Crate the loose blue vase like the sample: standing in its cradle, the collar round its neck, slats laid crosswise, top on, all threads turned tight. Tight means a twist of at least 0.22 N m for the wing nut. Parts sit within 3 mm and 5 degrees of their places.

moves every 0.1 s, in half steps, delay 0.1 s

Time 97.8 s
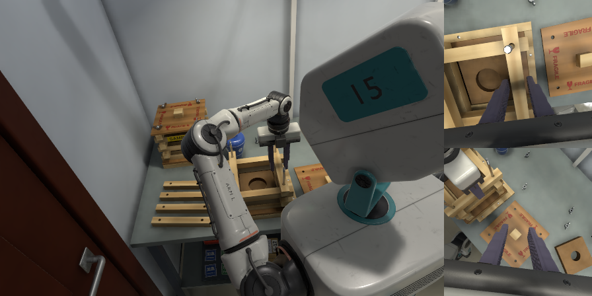C541 R573647423475592529575500566040e660614405 L527680420500600499600500502036e477597367

hold
L492472502500496500506
L480440504500490500500
L460422506500482500500e489470476
L445418509500476500500e486470472
L437416513500472500500e484474473
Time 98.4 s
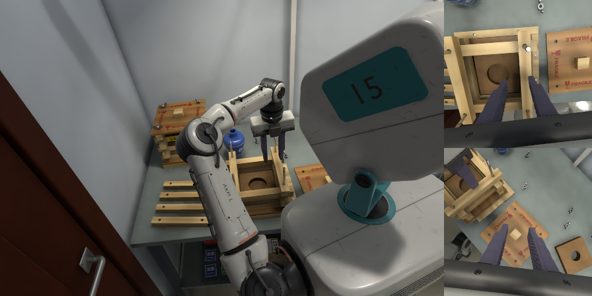C541 R573647423474592529575500566040e660614405 L521667421500600500599500512042e475593363

L433422512500470500500e487480478
L427440513500466500500e486486482
L425460513498464500500
L422478516500464502500
L422494516500464502500
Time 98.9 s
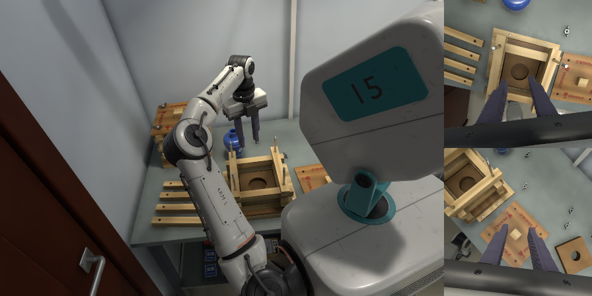C541 R573647423474592529575500566040e660614405 L501650425501600499591499542042e470589357

L419500514500464502500
L421502514500464500500e483506495
L421506514500464500500
L424512516500464502500
L424532516500464502500e469534508
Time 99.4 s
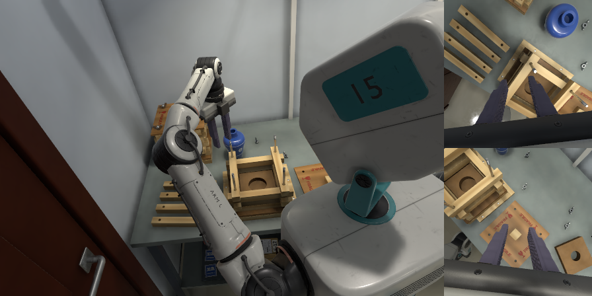C541 R573647423474592529575500566040e660614405 L479651429501600500570500571042e464591356

L426554515500464500500e465540507
L429574512500468500500
L439584512500472502500e464548505
L443588512500474502500e467552507
L441588512500474502500e475548505
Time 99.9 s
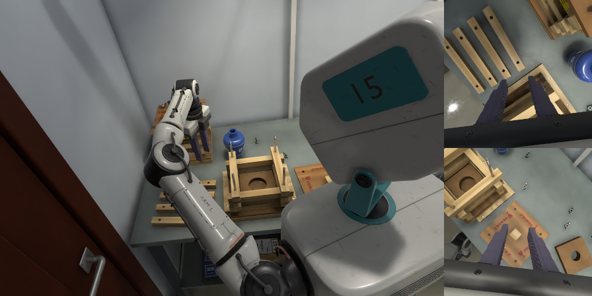C541 R573647423474592529575500566040e660614405 L462666433501600500547500588042e455602358

L443588510500474502500e481544508
L443588510500474500500e482554510
L443586512502474500500e484558511
L445584511502474502500
L455568507500478502500
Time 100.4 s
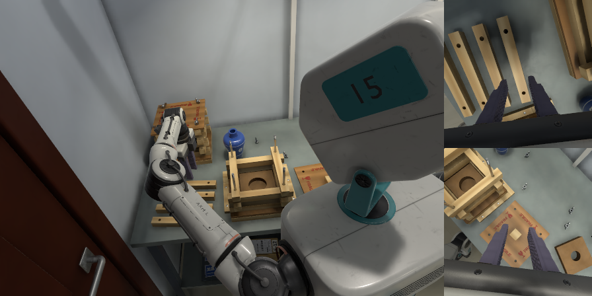C541 R573648423475592529575500566040e660614405 L444693436501600500521500598042e450617361

L467548507500484500500
L483526506
hold
hold
L500498500500500502500
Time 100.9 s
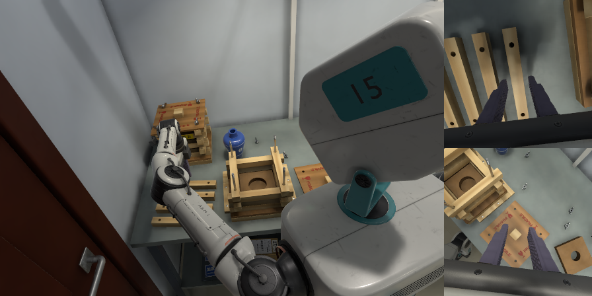C541 R573647423475592529575500566040e660614405 L438702437501600500511500599042e450625364

hold
hold
L498516498
L498530498
L498532498
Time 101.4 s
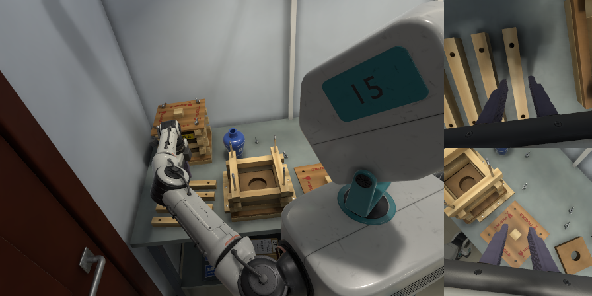C541 R573647423474592529575500566040e660614405 L438705437500600500511500599042e450626364

L498522500
L500512500
hold
hold
L500500500500500500460
L500500500500500500460
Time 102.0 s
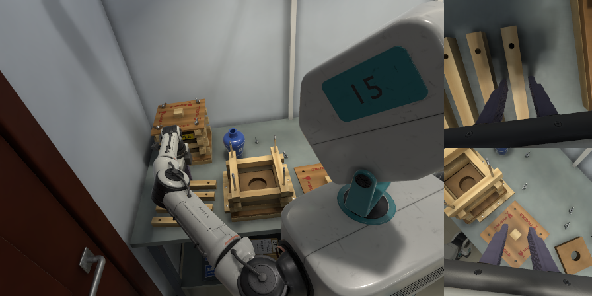C541 R573647423475592529575500566040e660614405 L438709437500600500511500599042e450628364

L500498500500500500460
L500498500500500500464
hold
L500500500
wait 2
L500470500
L504438499
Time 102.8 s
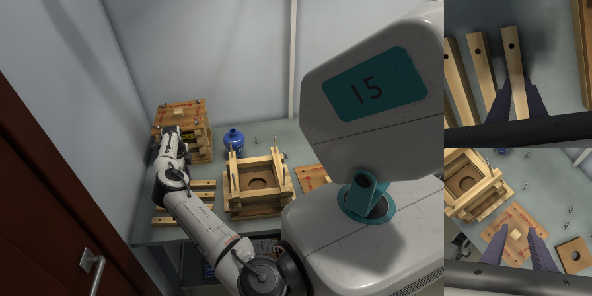C541 R573647423475592529575500566040e660614405 L438709437500600500511500599025e450628364

L515416495e500450488
L526408489500498500500e499442484
L532404487e502444481
L534406487500498498500e507448484
L542408483
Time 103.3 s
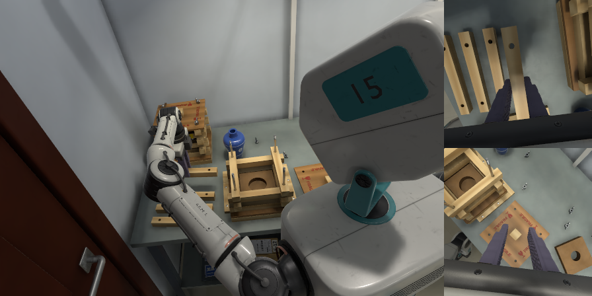C541 R573647423475592529575500566040e660614405 L442689435499600501510500599025e449616360

L549414482
L565428477500498500500
L576442472500496498500
L583448475498496498500e516460487
L585448485498496498500e528460496
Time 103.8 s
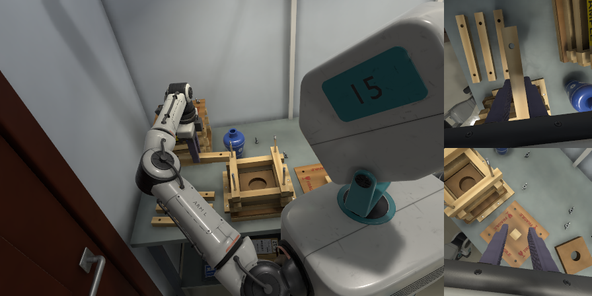C541 R573647423475592529575500566040e660614405 L458665429500600501508499600025e451603354

L585446497500496500500e538466507
L585444505500496500500e546472515
L588452511500494498500e554478524
L593466514500494498500e557484527
L595488515500494500500e555490528
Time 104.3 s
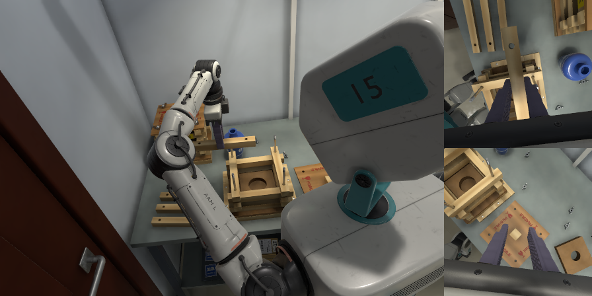C541 R573647423475592529575500566040e660614405 L482651428500600500504500600025e462593356

L593504516500494500500e550496526
L576512513e541502522
L555512509502498498500e528504517
L529506504502498498500
hold
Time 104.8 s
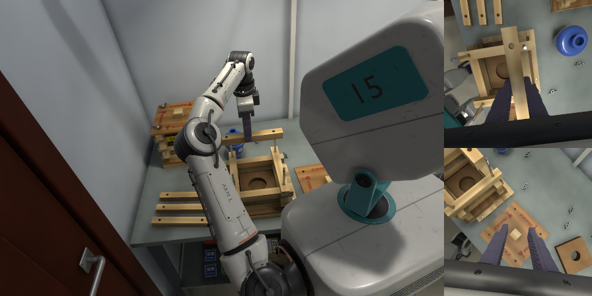C541 R574648423475592529575500566040e660614405 L504651432500600500499500600025e475593363

hold
hold
L498502513
L497502523
L497504527
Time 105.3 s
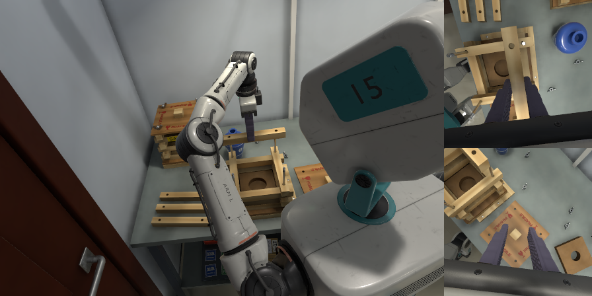C541 R573647423475592529575500566040e660614405 L505651433501600500499500600025e476593364

L499506527
L499508516
L497510507
L498512500
L500518498
